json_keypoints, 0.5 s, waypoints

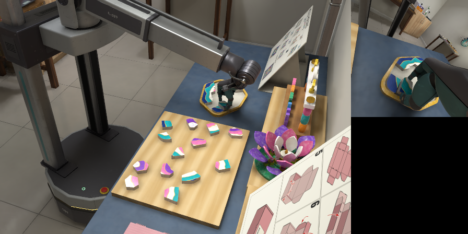R 678 125 838, 0 0 -100, -86 50 0, 17, tips 15 20 122, 15 72 123, 7 33 70, -8 28 65, -16 31 57. Base. Camera 1160 -957 1682, -44 65 -62, 83 56 0
{"arm": {"points": [678.0, 124.5, 958.4, 694.1, 115.1, 838.4, 661.9, 133.9, 838.4], "thumb": [15.3, 19.9, 121.7], "index": [15.4, 71.7, 123.0], "middle": [6.8, 32.8, 70.0], "ring": [-8.2, 27.8, 65.1], "little": [-16.5, 31.2, 56.5]}, "base": [0.0, 0.0, 0.000]}

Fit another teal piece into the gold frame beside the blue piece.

{"arm": {"points": [669.6, 126.0, 948.8, 688.2, 115.4, 830.2, 668.8, 126.6, 828.3], "thumb": [15.8, 26.4, 120.7], "index": [15.9, 64.2, 122.0], "ring": [-8.4, 27.8, 64.4], "little": [-16.6, 30.7, 57.7]}}
